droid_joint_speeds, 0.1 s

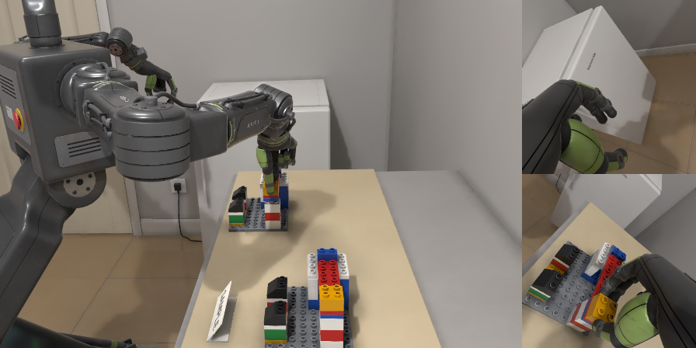R joints 86 105 -91 129 105 -50 -30, 326 -342 917, 3 3 -100, 68 73 4, 26, tips 15 23 124, 23 64 125, 6 64 125, -10 43 56, -22 42 51. L joints 88 82 -80 132 66 -73 53, 418 302 972, 0 1 -100, -100 -1 0, 42, tips 15 -18 124, 23 -75 125, 6 -75 125, -10 -40 66, -22 -39 59. Torso joints 374. Base. Camera -263 -1088 1312, 56 74 -36, 78 -62 -5

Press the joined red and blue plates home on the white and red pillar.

[0.00, 0.00, 0.00, 0.00, 0.00, 0.00, 0.00, 0.89, 0.000, 0.000, 0.000, 0.000, 0.000, 0.000, 0.000, 0.000, 0.000, 0.000, 0.000, 0.000, 0.000, 0.000, 0.000, 0.00, 0.00, 0.00, 0.00, 0.00, 0.00, 0.00, 0.57, 0.000, 0.000, 0.000, 0.000, 0.000, 0.000, 0.000, 0.000, 0.000, 0.000, 0.000, 0.000, 0.000, 0.000, 0.000, 0.000, 0.000, 0.000, 0.00]
